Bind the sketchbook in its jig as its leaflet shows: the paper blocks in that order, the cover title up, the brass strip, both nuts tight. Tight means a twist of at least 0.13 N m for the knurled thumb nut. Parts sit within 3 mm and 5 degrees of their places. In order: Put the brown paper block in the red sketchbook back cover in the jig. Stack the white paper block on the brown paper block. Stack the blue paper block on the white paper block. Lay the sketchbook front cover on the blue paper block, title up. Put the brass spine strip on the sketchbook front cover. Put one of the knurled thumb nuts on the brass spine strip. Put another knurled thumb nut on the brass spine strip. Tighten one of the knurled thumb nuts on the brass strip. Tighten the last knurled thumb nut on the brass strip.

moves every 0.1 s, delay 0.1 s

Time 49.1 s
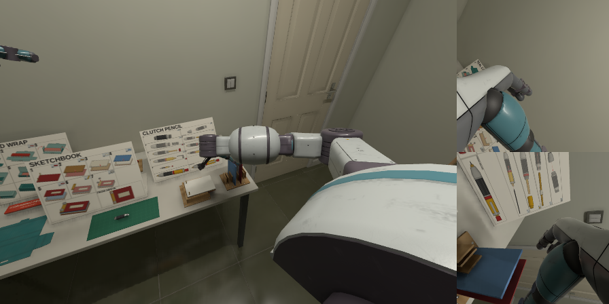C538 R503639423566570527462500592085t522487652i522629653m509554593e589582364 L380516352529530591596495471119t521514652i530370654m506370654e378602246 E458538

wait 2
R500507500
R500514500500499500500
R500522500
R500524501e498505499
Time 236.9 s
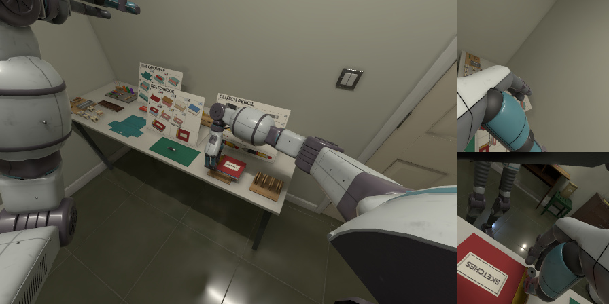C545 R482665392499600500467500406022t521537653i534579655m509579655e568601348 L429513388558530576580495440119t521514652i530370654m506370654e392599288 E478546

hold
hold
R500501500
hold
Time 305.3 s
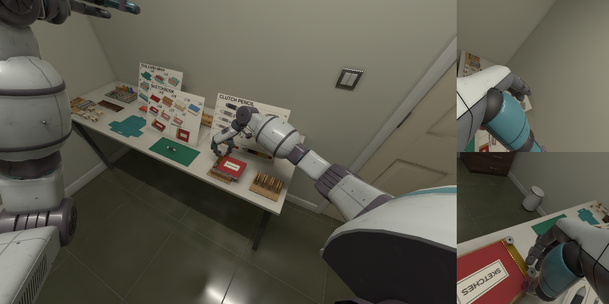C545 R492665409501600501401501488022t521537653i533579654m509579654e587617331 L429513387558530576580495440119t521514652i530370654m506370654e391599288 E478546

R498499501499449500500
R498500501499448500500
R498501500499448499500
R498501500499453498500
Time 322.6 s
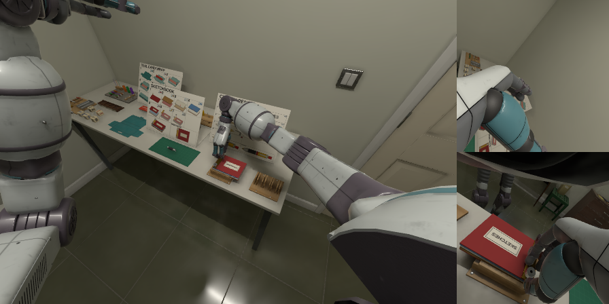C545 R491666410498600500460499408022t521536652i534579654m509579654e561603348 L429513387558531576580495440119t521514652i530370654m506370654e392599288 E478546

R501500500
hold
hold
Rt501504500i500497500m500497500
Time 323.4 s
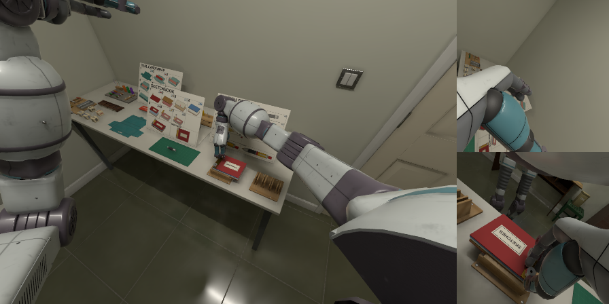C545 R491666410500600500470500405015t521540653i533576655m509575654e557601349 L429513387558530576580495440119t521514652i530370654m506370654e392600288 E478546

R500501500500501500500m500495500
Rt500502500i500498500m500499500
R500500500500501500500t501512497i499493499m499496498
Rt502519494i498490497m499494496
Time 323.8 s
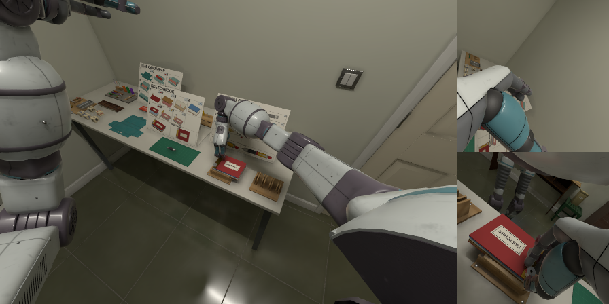C545 R491666410500600500469500405013t521540654i534575655m509572655e557601349 L429513387558530576580495440119t521514652i530370654m506370654e391600288 E478546

R500501500500502500500t502520493i498489496m499492495
R500500500500507500500t503522492i498489495m500493496
R500500500501513500500i498488496e514504497
R501500500501516500500t503524491i497487495m500493497
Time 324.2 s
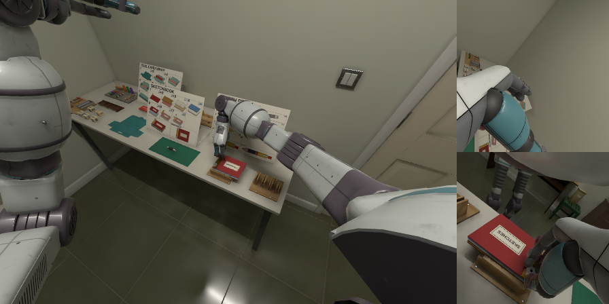C545 R491666410500600499464500407007t521543653i534574655m509569652e558602349 L429513387558530575580495440119t521514652i530370654m506370654e391600288 E478546

R501500499500516501500t504526490i497485495m499492496
R501500499500516501500t505526490m499490496
R500500499500516500500
R500500499500516500500t507526490m499491496
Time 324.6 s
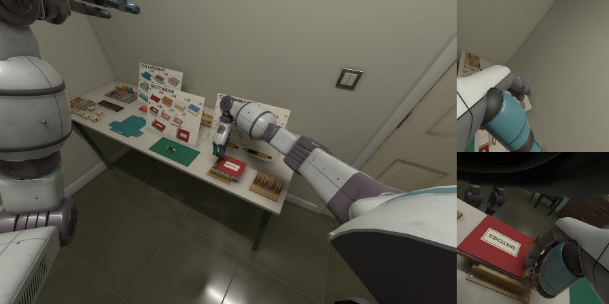C545 R491666410500600500442500418006t518545652i535573654m509569653e566605346 L429513387558530575580495440119t521514652i530370654m506370654e391600288 E478546

R500500499500516501500
R500500499500516501500
R500500499500516501500t509526490i495486494
R499500499500517501500
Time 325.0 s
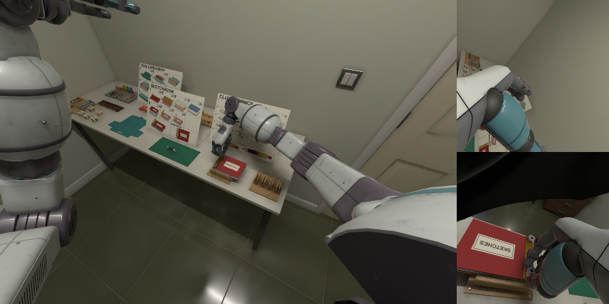C545 R491666410501600500428500431005t517545652i535572654m508568652e570607343 L429513387558530575580495440119t521514652i530370654m506370654e391600288 E478546

R499500499501517501500
R499500499501516500500t509526490i497484494m500494497
R499500498500516500500
R499500499500516501500
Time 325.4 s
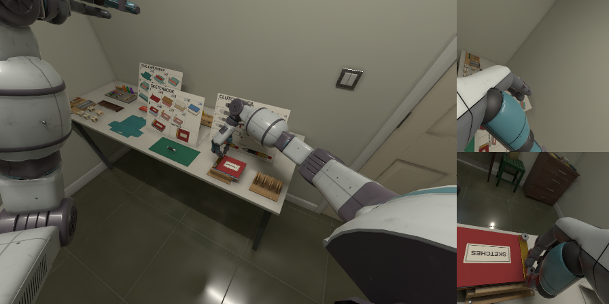C545 R491666410501600500414501449005t519545652i534574655m508567652e577611339 L429513387558530575580495440119t521514652i530370654m506370654e391600288 E478546

R499500499500517501500
R499500498500517501500
R499500498500515501500t510527490m500495498e516505490
R499500498501510501500
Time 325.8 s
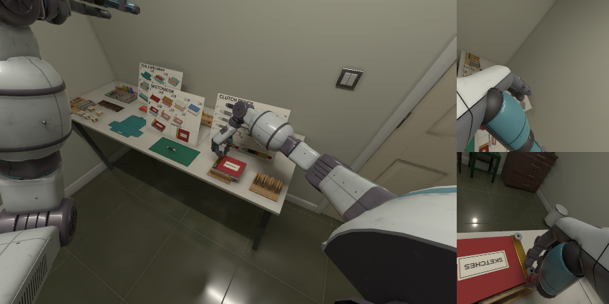C545 R491665410501600500405501470005t518545652i535573654m508567652e582614335 L429513387558530575580495440119t521514652i530370654m506370654e391600288 E478546

hold
R498500499
Ri496483493
hold
R498500498500499500500t505514496i497491497m500497499
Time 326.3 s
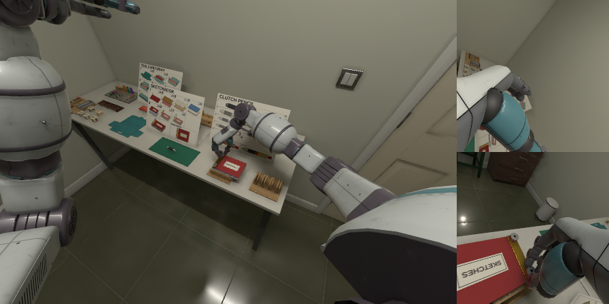C545 R491665410500600500402500478005t518545652i535573654m508567653e585614334 L429513387558530575580495440119t521514652i530370654m506370654e391600288 E478546

Rt500501500i499500500m500499500
R498501499499498500500t500499500i500501500m500501500
R499501499499497500500i500501500
R499501499500497500500t501501499i500501500m500502500
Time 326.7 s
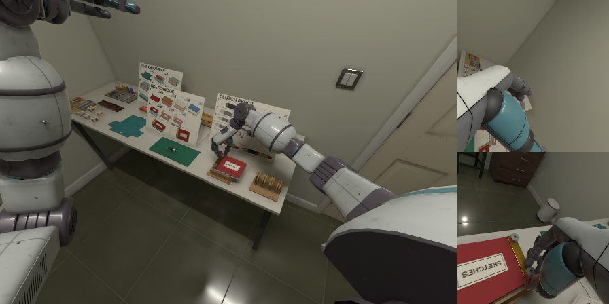C545 R491666410500600500403500476009t518542653i535574655m508567653e585614334 L429513387558530576580495440119t521514652i530370654m506370654e391599288 E478546

R499500499500497500500t501501499i500502500m500503500
R499500499500488500500t501497500i500506500m500507501
R499499500500471500500t503495500i500508500m501512501
R499499500500458499500t504494500i499506500m501512502
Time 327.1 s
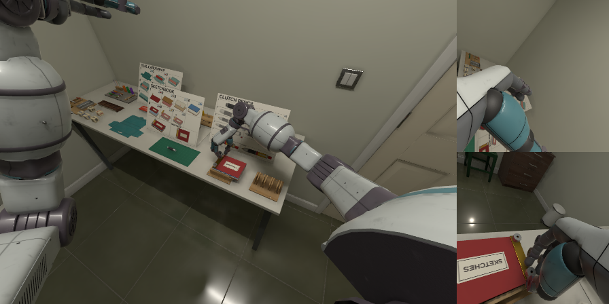C545 R491666410500600500409500458017t519539653i535579654m508574653e580612338 L429513387558530576580495440119t521514652i530370654m506370654e391600289 E478546

R498498501500453499500t503497500i499501500m501506501
R499500501499452499500i499498500m500501501
R499500501499452499500
R499500500499462498500t500501501m500499500
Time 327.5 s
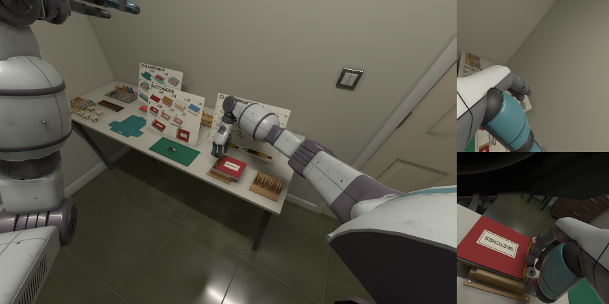C545 R491666410499600500447499415024t521536653i534580655m509580654e568605345 L429513387558531576580495440119t521514652i530370654m506370654e392599288 E478546

R500500500500480498500
hold
hold
hold
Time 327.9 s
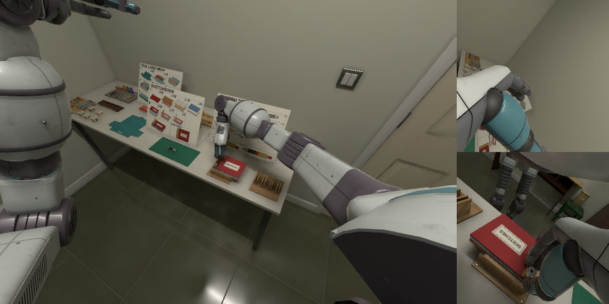C545 R491666410500600500470500405023t522536654i534580655m509580654e558601349 L429513387558530575580495440119t521514652i530370654m506370654e392600288 E478546

hold
hold
Rt500504500i500497500m500497500
Rt500506500i500495500m500495500
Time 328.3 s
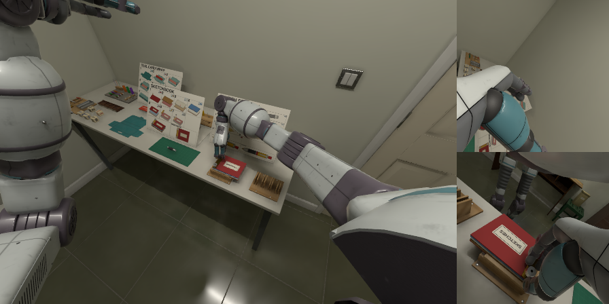C545 R491666410500600500470500405023t522537654i534579655m509580654e558600349 L429513387558530576580495440119t521514652i530370654m506370654e392599288 E478546

hold
R500501500500501500500t500506500i500495500m500495500
Rt500501500i500499500m500495500
R500501500500501500500m500495500
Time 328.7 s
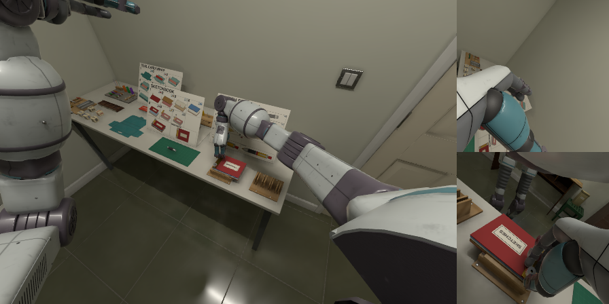C545 R491666410500600500469500405013t521542654i534575655m509574654e558601349 L429513387558530576580495440119t521514652i530370654m506370654e391600288 E478546

R500501500500501500500t500503499i500498500m501500500
Rt501514496i499493498m500497498
R500501500500501500500t502525491i498488496m499492495
R500501500500502500500t503532487i497485494m498487493
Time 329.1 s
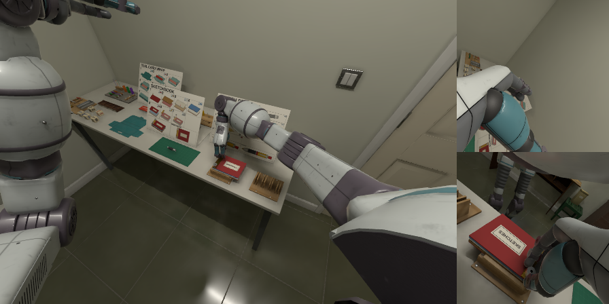C545 R491666410500600500468500405010t521542654i534574655m509572654e558601349 L429513387558530575580495440119t521514652i530370654m506370654e391600288 E478546

R500500500500507500500t504531488m499488495
R500500499500512500500i497485495m500490496
R500500499500516500500m500492497
R500500499500516501500m500491496
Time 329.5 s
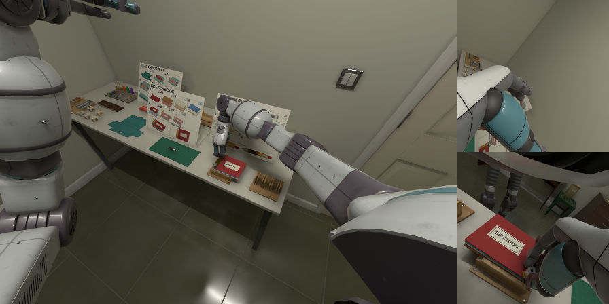C545 R491666410501600500455500411007t519544653i534574655m509570653e561603348 L429513387558530575580495440119t521514652i530370654m506370654e391600288 E478546

R500500499500516501500
R499500499500516501500
R500501499500517500500e519507492
R500500499501517500500t508529488i497485494
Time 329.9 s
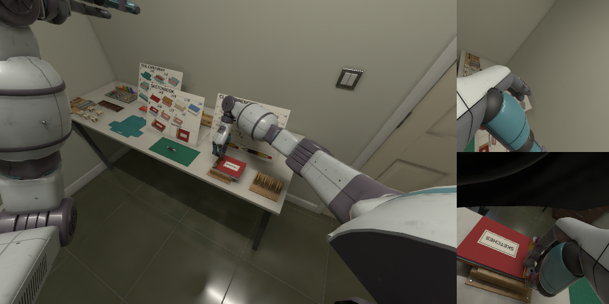C545 R491666410501600499436500423007t518544653i534573655m509570653e567606345 L429513387558530575580495440119t521514652i530370654m506370654e391600288 E478546

R499500499501517500500
R499501499500516501500
R499501499500516501500
R499500499500516501500
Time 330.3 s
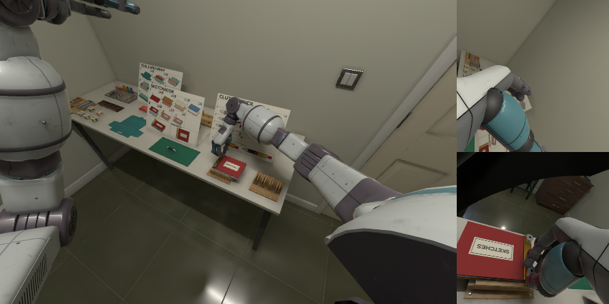C545 R491666410501600500422500437006t518545653i535572654m509570654e572608343 L429513387558530575580495440119t521514652i530370654m506370654e391600288 E478546

R499500499500517501500t511529489m499489495
R499500499500517501500
R498500499501517501500
R498500499501516500500
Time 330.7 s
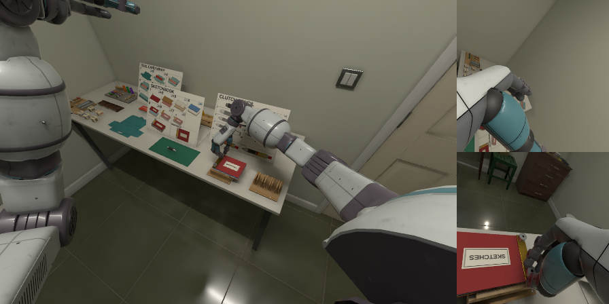C545 R491666410500600499410500456006t518545653i535572654m509571654e578611339 L429513387558530575580495440119t521514652i530370654m506370654e391600288 E478546

R498500499500516500500
R498500499500516501500t512529489
R499500499500511501500
hold
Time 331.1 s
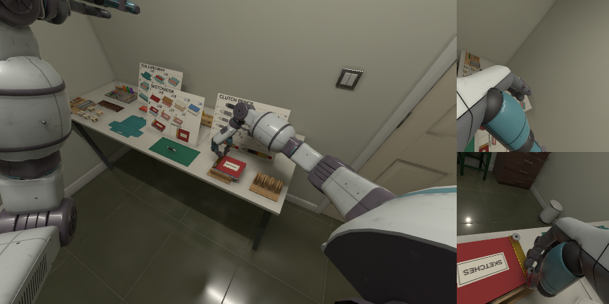C545 R491666410500600499403500476006t517545653i535572654m509570654e584614335 L429513387558530575580495440119t521514652i530370654m506370654e391599288 E478546

Rt513530488
hold
hold
R498501498500499500500t506515495i498492497m499495497
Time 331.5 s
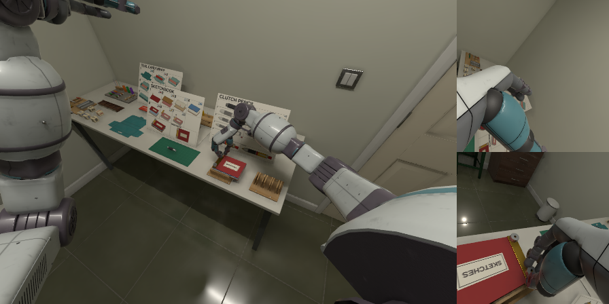C545 R491666410500600500403500478006t520545653i535573654m509570653e585614334 L429513387558530575580495440119t521514652i530370654m506370654e391599288 E478546

R498501498500498500500t498500500i500499500m500501500
R498501498500498500500t498500500i500501500
R499500499500498500500t499500500m501502501
R499501499500497500500t500501499m500502500
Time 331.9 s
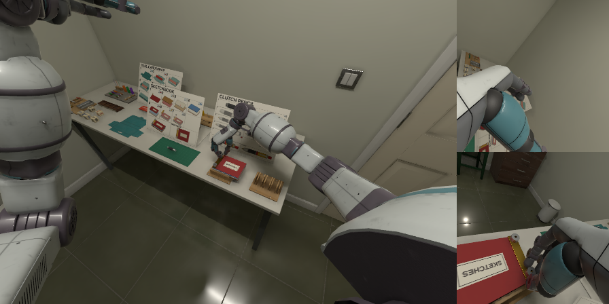C545 R491666410500600500403500476010t518542654i535573654m509570653e584614334 L429513387558530575580495440119t521514652i530370654m506370654e391600288 E478546

R499500499500494500500t500500499i500502500m500503500
R499500499500480500500t500496499i500505500m500506500
R499499500500464500500t502494500i500508500m500509501
R499498501500454500500t504494500i499508500m501509501
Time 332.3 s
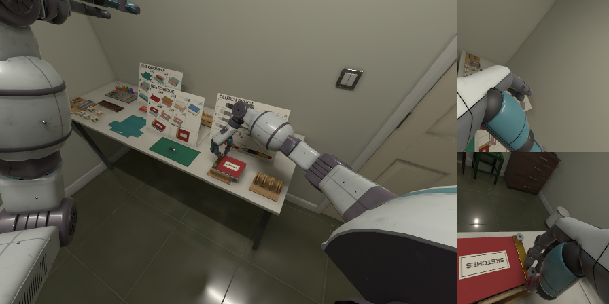C545 R491666410500600500409500458016t518539653i535577654m509575653e581613336 L429513387558530576580495440119t521514652i530370654m506370654e391600289 E478546

R498498501500452499500t503497500i499504500m500504501
R498500501499452499500t502500500i499499500m500499500
R498501501499455498500m500498500
R500500500499471498500i500497500
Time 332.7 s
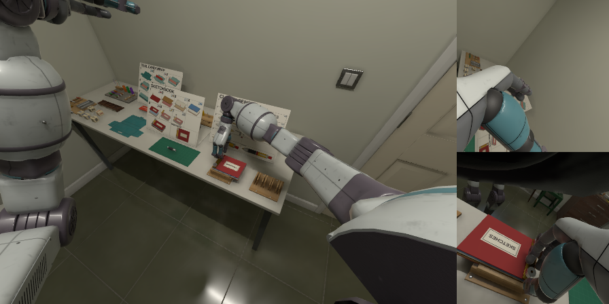C545 R491666410499600500454499411025t521535653i534581654m509580654e565604346 L429513387558531576580495440119t521514652i530370654m506370654e391599288 E478546

R500500500500488498500t500501500
hold
hold
hold
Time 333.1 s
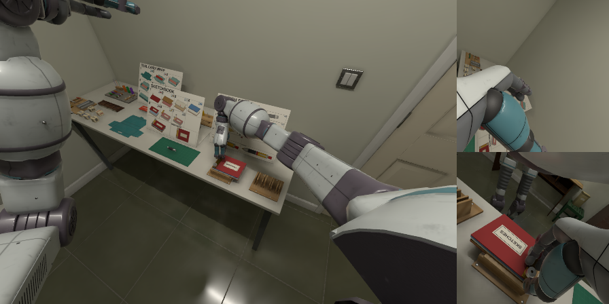C545 R491666410500600500470500404023t521536653i534579654m509580654e557600349 L429513387558530576580495440119t521514652i530370654m506370654e391599288 E478546

hold
hold
Ri500499500m500498500
R500500500500501500500t500504500i500496500m500495500
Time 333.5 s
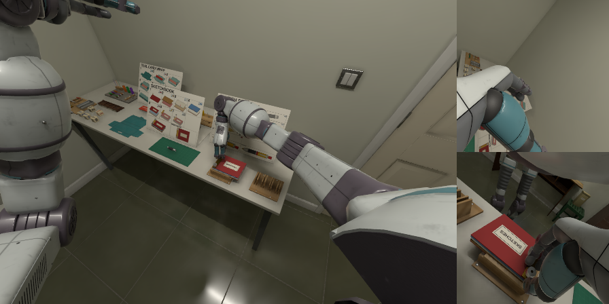C545 R491666410500600500470500404022t521536653i534579654m509579654e557600349 L429513387558530576580495440119t521514652i530370654m506370654e392599288 E478546

hold
Ri500496500m500495500
R500501500500501500500t500504500i500496500m500495500
Ri500496500m500495500
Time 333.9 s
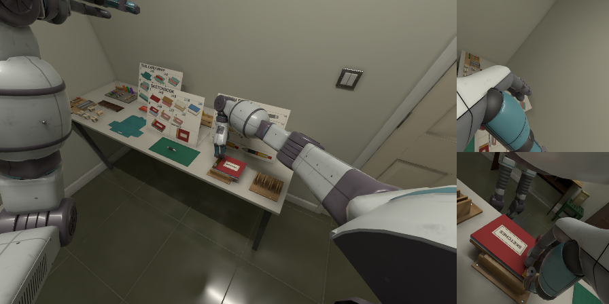C545 R491666410500600500469500405014t521540653i534575654m509574655e557601349 L429513387558530576580495440119t521514652i530370654m506370654e391599288 E478546

R500501500500501500500t500499500i499500500m500499500
R500501500500501500500t501509497i499496498m499496497
Rt502520493i498491496m499492495
R500500500500502501500t503528489i498487495m499488494
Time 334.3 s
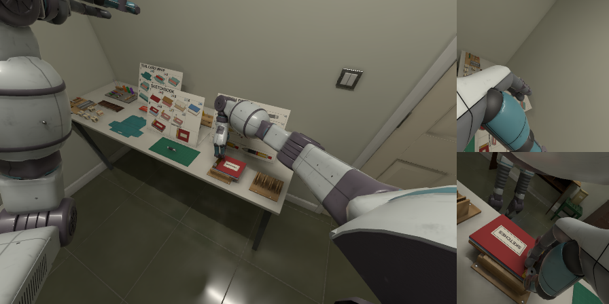C545 R491666410501600500468500405011t521541653i534573654m509571654e557601349 L429513387558530575580495440119t521514652i530370654m506370654e391600288 E478546

R500500500500507501500t503527490
R500500500500513500500i498487496
R500500500500516500500e516505495
R500500499500516500500
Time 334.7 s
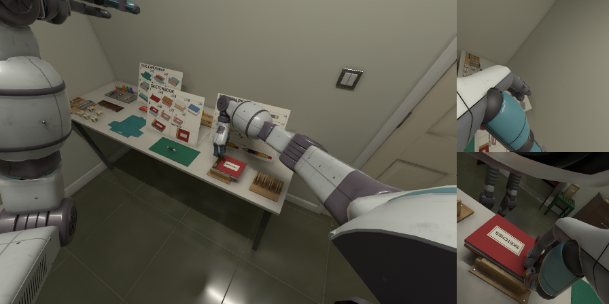C545 R491666410500600500457500410008t521543652i534572654m509570653e560602348 L429513387558530575580495440119t521514652i530370654m506370654e391599288 E478546

R500500499500516500500
R500500499500516501500
R500500499501516501500
R500500499501516501500
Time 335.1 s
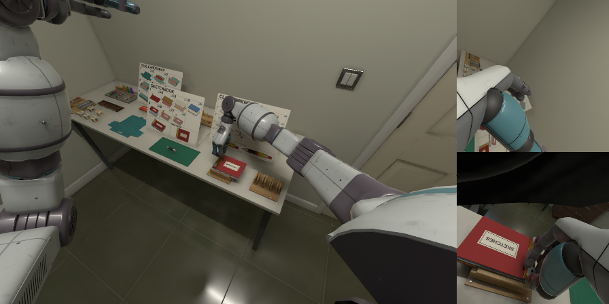C545 R491666410500600500436500423007t518544652i535571654m509570653e568606345 L429513387558530575580495440119t521514652i530370654m506370654e391599288 E478546

R500500499500516500500t507525490
R499500499500516501500
R499500499500516501500
R500500499500516501500t509525490i496488495
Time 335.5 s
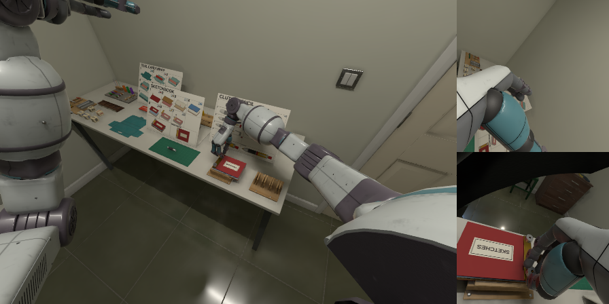C545 R491666410500600500422500437006t518544652i535571654m509570653e572608342 L429513387558530575580495440119t521514652i530370654m506370654e391599288 E478546

R500500499500516500500
R499500499500516500500
R499500499501516500500
R499500499501517501500
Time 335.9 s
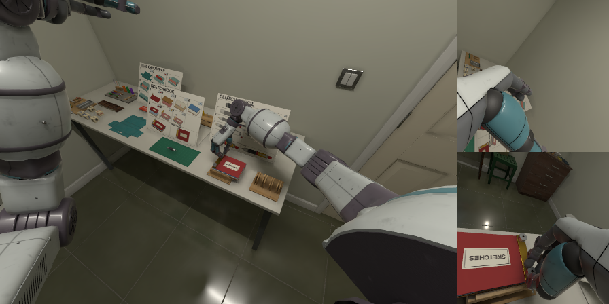C545 R491666410501600499410500456007t518544652i534572654m509570653e578611339 L429513387558530575580495440119t521514652i530370654m506370654e391600288 E478546

R500500499500517501500
R499501499500515501500t510525491
R499500499500510500500
hold
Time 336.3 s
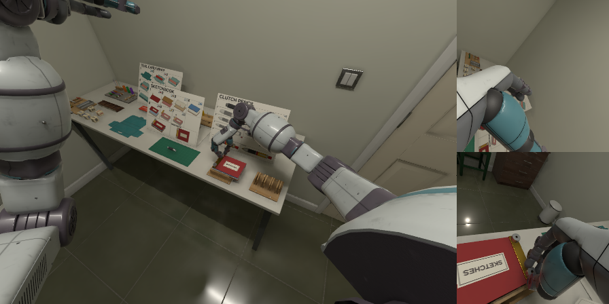C545 R491666410500600500403500476007t517544652i534572654m509570653e584614335 L429513387558530575580495440119t521514652i530370654m506370654e391599288 E478546

Rt512526490
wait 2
Rt507513496i499493498m500495498
Rt500499500i500499500m500499500
Ri500501500m500501500
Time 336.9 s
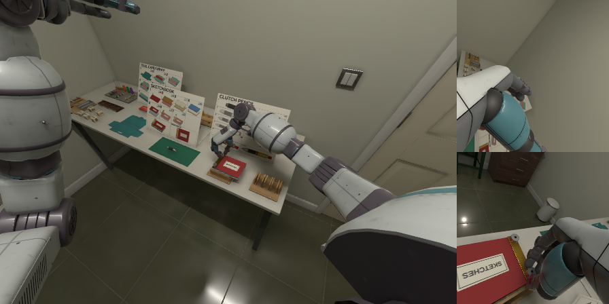C545 R491666410500600500403500478008t517543652i534572654m509571654e585615334 L429513387558530575580495440119t521514652i530370654m506370654e391599288 E478546

hold
Rt501501500i500502500m500501500
Rt501500500i500502500m500501500
Rt502496500i500506500m500506500
Rt504491500i500510500m500512500
Rt506490500i500508500m500512500
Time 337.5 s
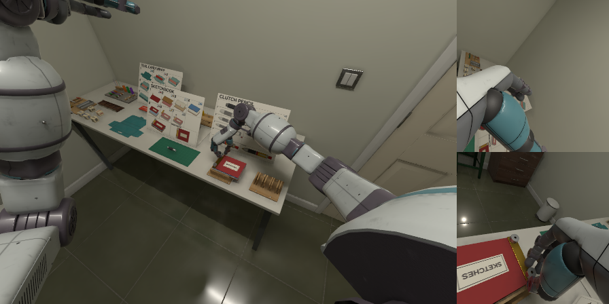C545 R491666409500600500402500478017t517539652i534576654m509575654e585615334 L429513387558530575580495440119t521514652i530370654m506370654e391600288 E478546

Rt504495501m500507501
Rm500501501
hold
Rt500501500
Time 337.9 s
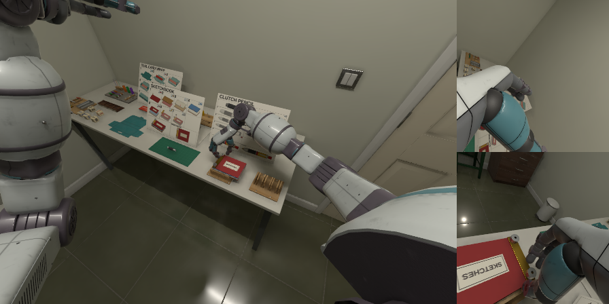C545 R491666410500600500402500478031t521532653i534583654m509584655e585615334 L429513387558530576580495440119t521514652i530370654m506370654e391599288 E478546

hold
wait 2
R500498500
R500495500
R500489499500502500500e507495501
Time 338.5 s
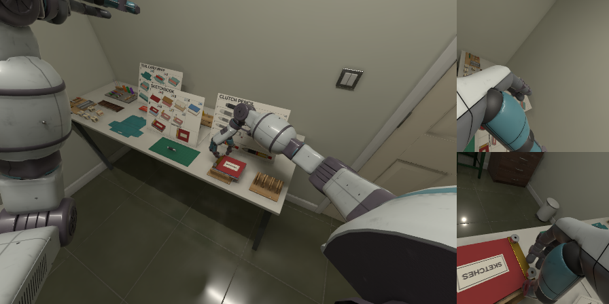C545 R491665409500600500402500478030t521532653i534583654m509583655e585615334 L429513387558530575580495440119t521514652i530370654m506370654e391599288 E478546

R500484498500505500500
R499483495500512500500
R498484491500520501500
R498487487500527501500
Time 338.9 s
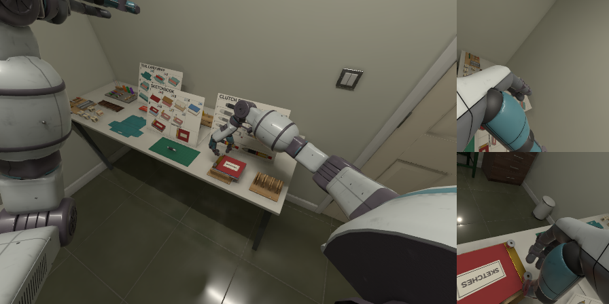C545 R491660409501600500401501486030t521532653i534583654m509583655e588613333 L429513387558530575580495440119t521514652i530370654m506370654e391599288 E478546

R498488485501531501500
R498489485501534500500
R497490484500535500500
R497490484501535501500
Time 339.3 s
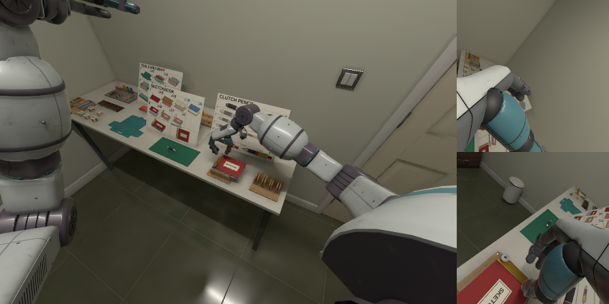C545 R490655403501600500404501527030t521532653i534583654m509583655e598616326 L429513387558530575580495440119t521514652i530370654m506370654e391600288 E478546

R496491483502534501500
R496491481503534500500
R495491479504534500500
R495490478506534500500
